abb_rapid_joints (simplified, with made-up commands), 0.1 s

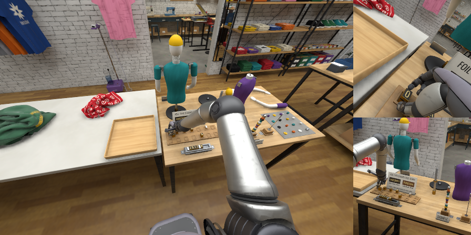R joints 110 17 17 85 -11 9 6, 603 -105 33, 2 34 -94, 100 -7 0, 18, tips 13 18 105, 13 61 106, 5 37 62, -8 34 55. Torso joints 787. Camera 129 -23 661, 67 -19 -72, -27 -96 0
MoveAbsJ [110.3,16.7,16.7,84.8,-11.3,8.9,6.0], v10, fine, tool0;
g_MoveTo 17.7;
Set_thumb [12.5,18.4,104.9];
Set_index [12.7,60.6,105.7];
Set_middle [5.1,36.8,62.3];
Set_ring [-8.5,34.2,55.0];
Set_torso [787.1];

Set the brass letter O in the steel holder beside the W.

g_MoveTo 12.3;
Set_thumb [12.5,24.4,104.9];
Set_index [12.7,53.6,105.7];
Set_middle [4.7,36.7,62.1];
Set_ring [-8.5,34.2,55.1];
